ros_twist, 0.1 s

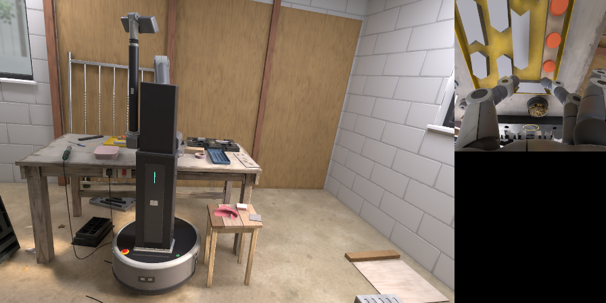R 552 118 91, 0 0 -100, 99 14 0, 42, tips 0 -34 176, 30 119 162, 0 32 178, -30 125 157. Base. Camera -1557 -324 600, 96 -6 -28, -3 -99 11

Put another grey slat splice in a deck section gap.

twist: {linear: {x: -0.108, y: 0.190, z: -0.026}, angular: {x: 0.00, y: 0.00, z: 0.00}}
gripper: {position: 0.042}
thumb: {thumb_x: 0.000, thumb_y: 0.000, thumb_z: 0.000}
index: {index_x: 0.000, index_y: 0.000, index_z: 0.000}
middle: {middle_x: 0.000, middle_y: 0.000, middle_z: 0.000}
ring: {ring_x: 0.000, ring_y: 0.000, ring_z: 0.000}
cmd_vel: {linear: {x: 0.000, y: 0.000}, angular: {z: 0.00}}
